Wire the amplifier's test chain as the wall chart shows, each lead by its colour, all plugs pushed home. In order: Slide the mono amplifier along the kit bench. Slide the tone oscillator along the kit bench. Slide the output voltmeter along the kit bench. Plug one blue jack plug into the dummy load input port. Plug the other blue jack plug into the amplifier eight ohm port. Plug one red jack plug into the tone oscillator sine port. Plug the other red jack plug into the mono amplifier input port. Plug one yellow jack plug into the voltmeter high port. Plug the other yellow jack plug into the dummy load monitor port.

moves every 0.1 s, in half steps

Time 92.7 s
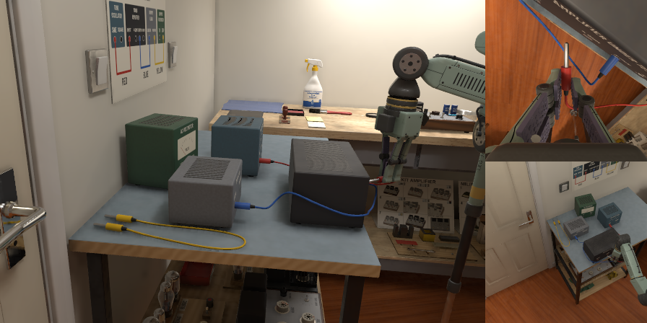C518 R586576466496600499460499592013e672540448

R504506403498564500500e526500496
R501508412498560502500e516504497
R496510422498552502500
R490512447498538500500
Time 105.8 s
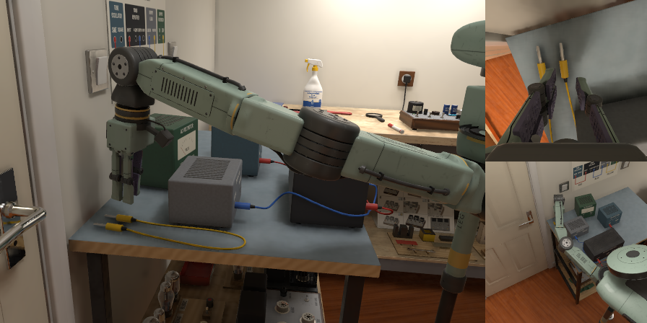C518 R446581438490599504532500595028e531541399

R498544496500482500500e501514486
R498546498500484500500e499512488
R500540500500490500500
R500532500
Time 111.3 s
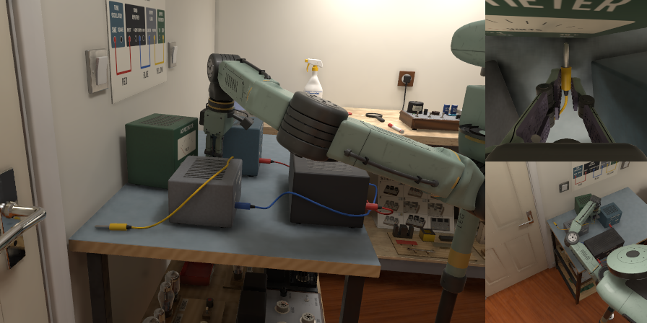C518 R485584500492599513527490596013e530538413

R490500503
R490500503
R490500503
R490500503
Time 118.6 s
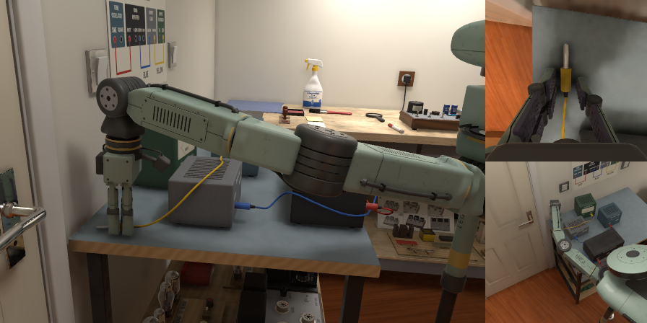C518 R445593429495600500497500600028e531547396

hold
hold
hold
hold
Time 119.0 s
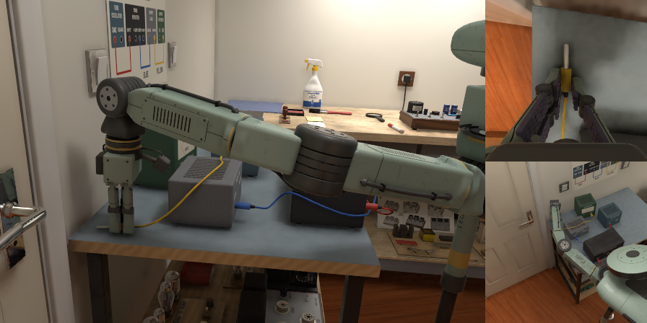C518 R445593429495600500497500600013e531547396

hold
hold
hold
hold
hold
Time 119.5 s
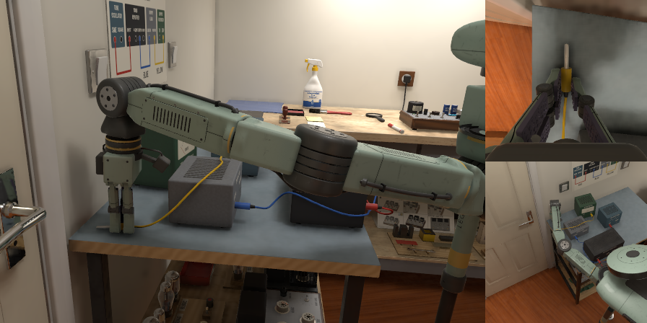C518 R445593429495600500497500600013e531547396

R502480504e502482506
R507460513500496500500
R517444537500490502500
R527446560500484502500
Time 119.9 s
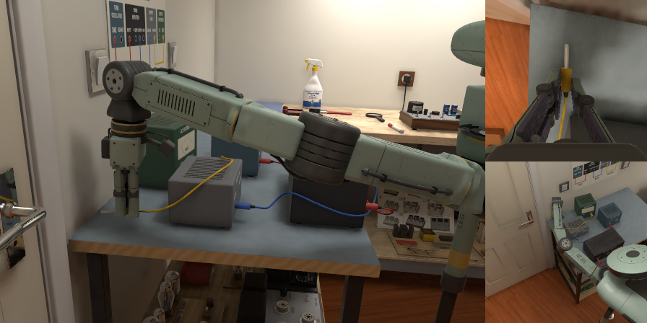C518 R447586433494600500493500600013e532543397

R532444576500478502500
R533446578500476500500
R530440576500476502500e501462540
R528438576500476502500e504460546
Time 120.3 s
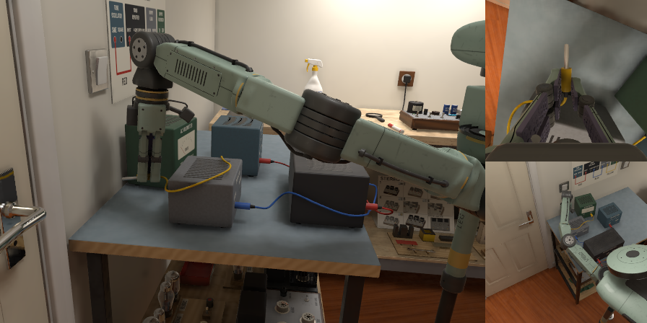C518 R454572451493600498474500597013e532536404

R534442575500480502500e502464546
R541450577500484500500e505472540
R552466576500488500500e506476526
R560478575500492500500
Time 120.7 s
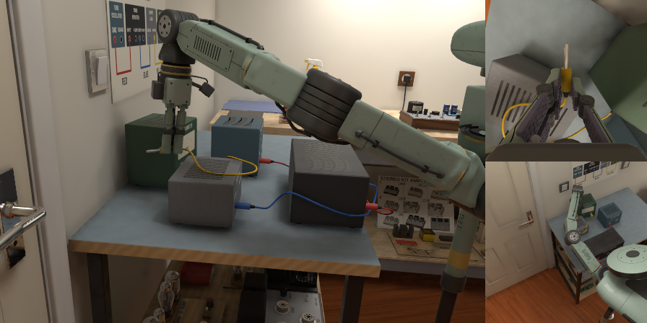C518 R464563467492600497464500593013e533529411

R568490571498498500500
R576498568500504500500
R583508561500512500500e507490487
R584516549500520500500e508490481
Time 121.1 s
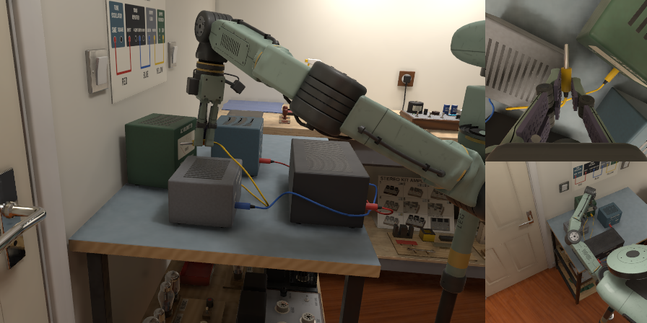C518 R481563481490599496469501595013e535526411

R587524537502532500500e506498471
R588530525502542500500e503508462
R591534510500552500500e502516454
R588536497500560500500e504522448
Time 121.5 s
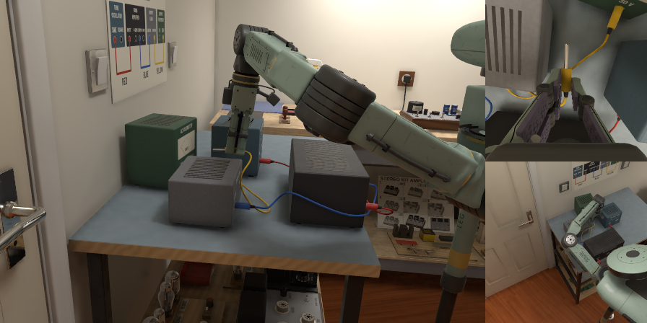C518 R498568486488599499495500600013e536527403

R579534481500564498500e505526441
R572530470500566498500e507532437
R561528457502564498500e510536431
R551528444502558500500
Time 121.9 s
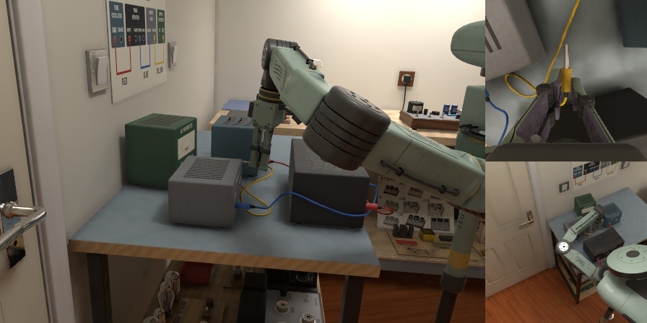C518 R515576478489599506545500589013e538533390

R535522439
R525520440500502500500
R512514451500474500500
R505512461500454500500
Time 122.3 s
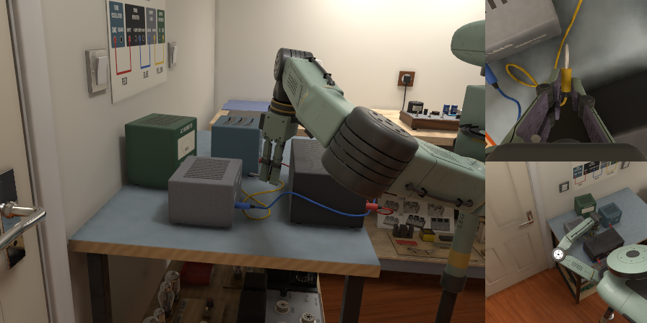C518 R519579467488599506541500591013e543538377

R499512470500446500500e521478486
R496518478498452500500e517478491
R495522486500466500500
R496524494500480500500
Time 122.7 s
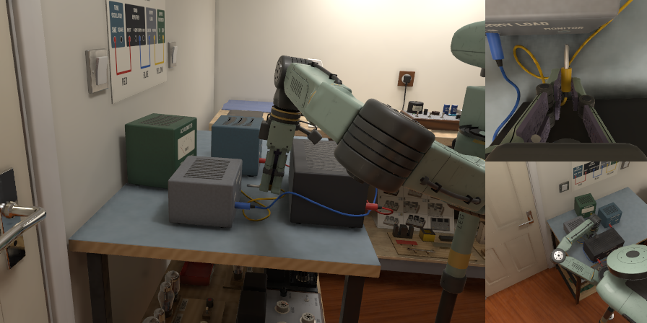C518 R519583463487599502514500599013e546535374

R498516496
hold
R500500500
hold
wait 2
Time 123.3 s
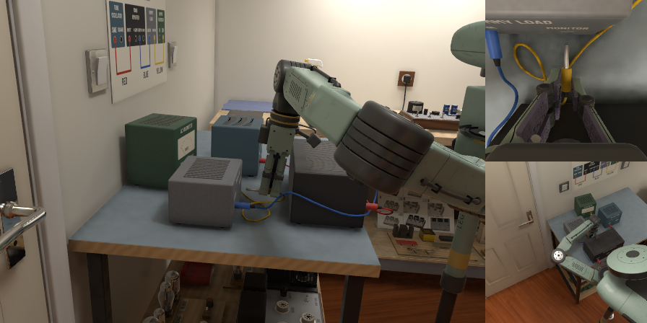C518 R519585463486599501510500599013e546535374

R498500500500498500500
R492500503500498498500
R490500503
R490500503500500498500
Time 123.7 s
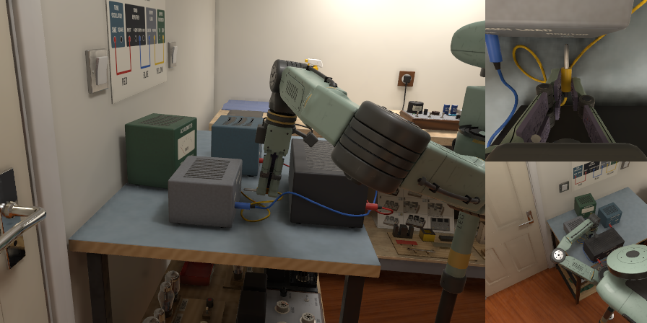C518 R517585463488599501509500600013e545535375

R490500501
R488500501
R488500501
R490500501
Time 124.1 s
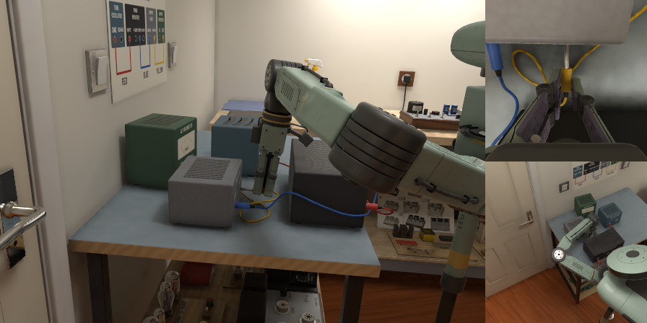C518 R515585463488599501509500600013e544536376

R490500501
R488500501
R488500501
R488500501
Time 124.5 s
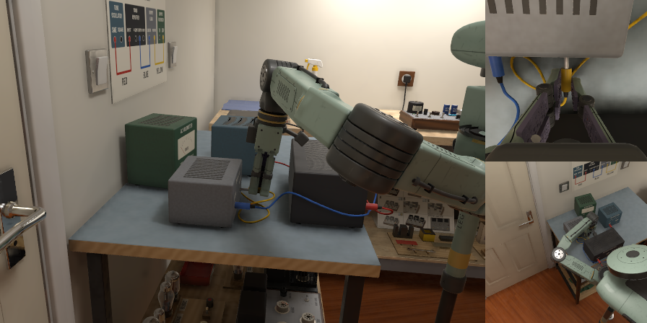C518 R513585464488599501509500600013e544536376

R492500501
R494500500
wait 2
R494502500500498504500
R490502501500498506500
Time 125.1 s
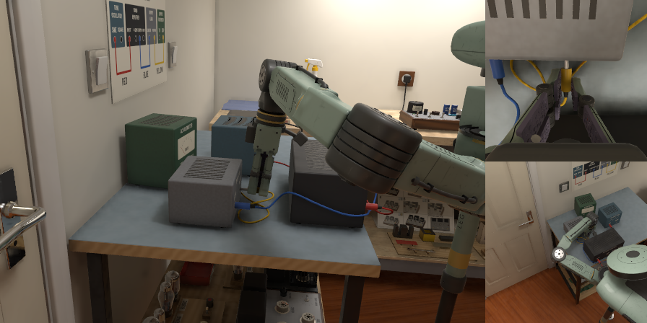C518 R512585464488599501509500600013e543536377

R474500504500496504500
R460500505500494502500
R460500505e493496513
R472502502
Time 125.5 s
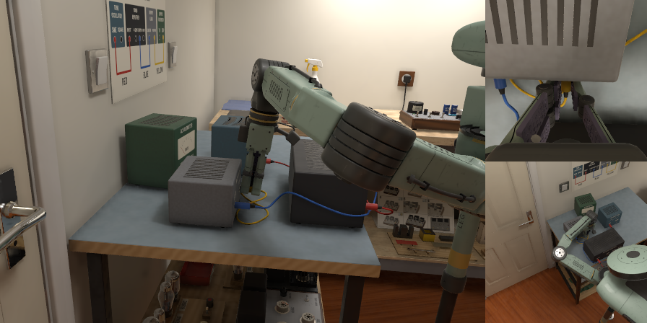C518 R508585464487599500507500600013e542536379

hold
hold
R492502501
R498502500500498504512
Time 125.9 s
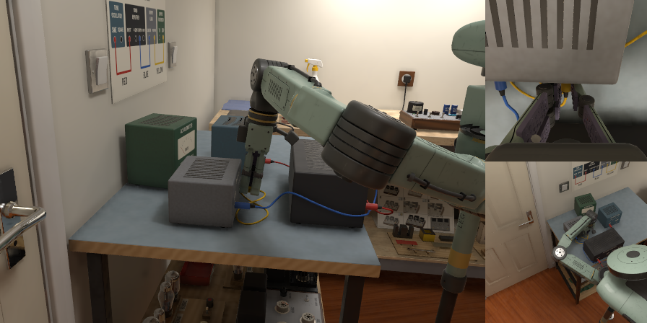C518 R507585465487599501507500600013e542536379

hold
hold
hold
R500500498
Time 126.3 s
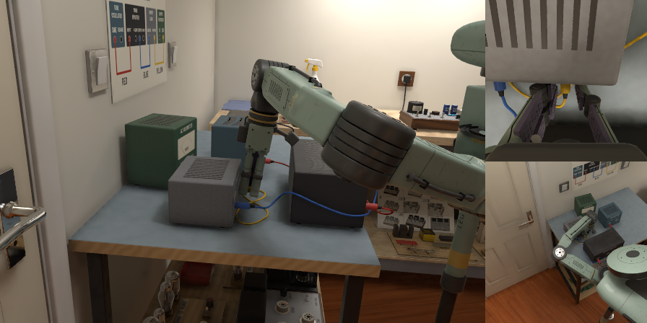C518 R507585465486599501506500600025e542536379

hold
hold
hold
R508482495
R513464487500502498500
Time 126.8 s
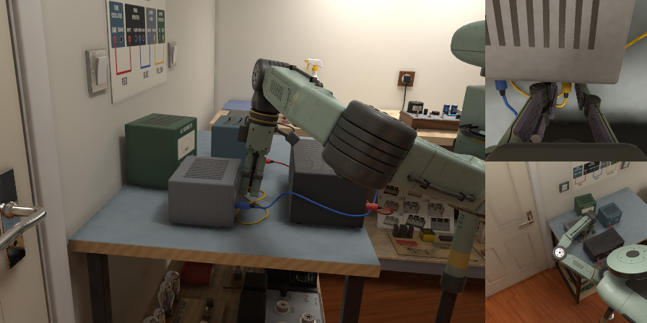C518 R508584464486599500506500600025e543535378

R511450469502504498500
R506446457502504496540e526484474
R506448471500502494540e519480488
R508450497500500494540e505478510
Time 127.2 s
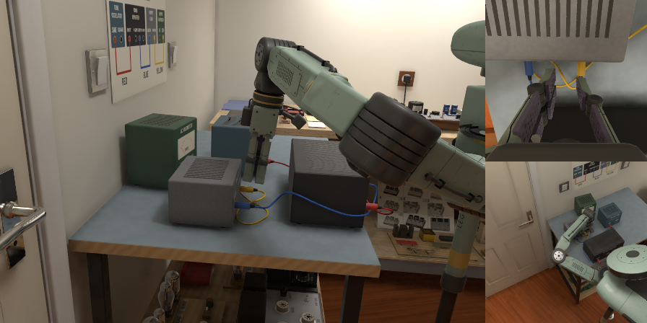C518 R510573457488599501508499600032e547532374

R512448523499498492540e493472531
R513446533499498492540e489468541
R511454531499498492540
R506468522500498494540
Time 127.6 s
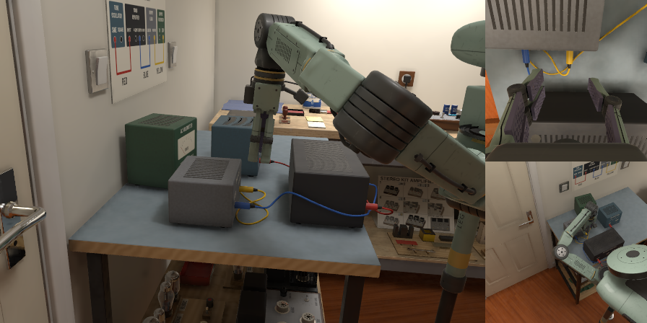C518 R512562463494600501507499600066e546526381

R503484510500498498540
R500496504500500500540
R500500500500500500536
hold
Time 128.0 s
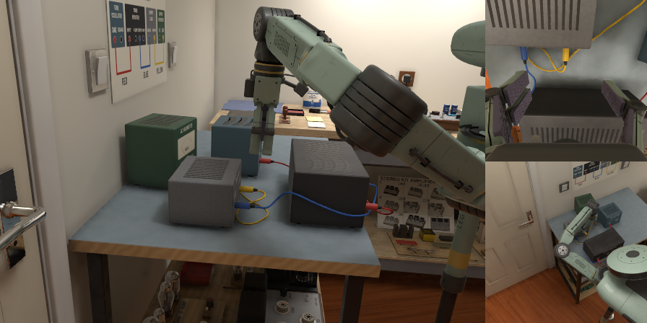C518 R512560464495600501506500600102e545525383

hold
hold
hold
hold
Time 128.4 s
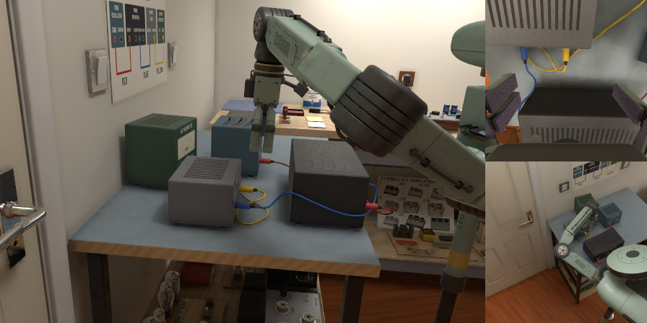C518 R512560464495600501506499600120e545525383

hold
hold
hold
hold
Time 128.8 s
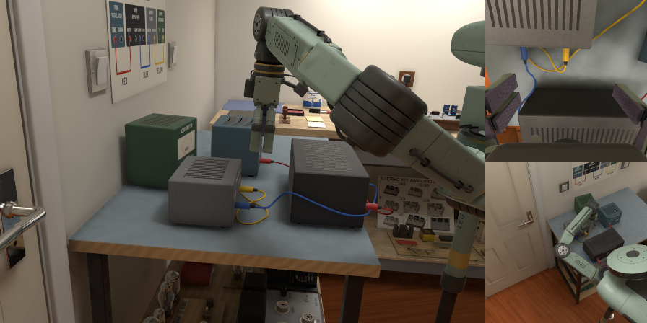C518 R512560464495600501506499600120e545525382

hold
hold
hold
hold
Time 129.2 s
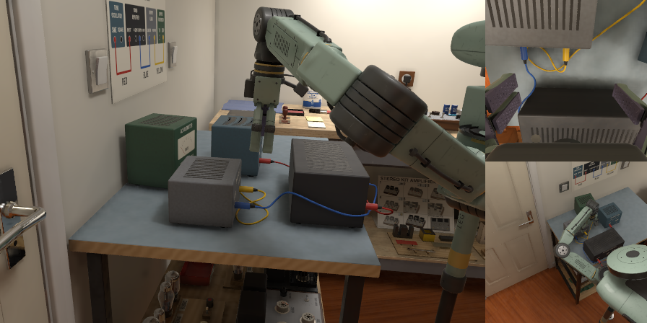C518 R512560464495600501506499600120e545525382

done
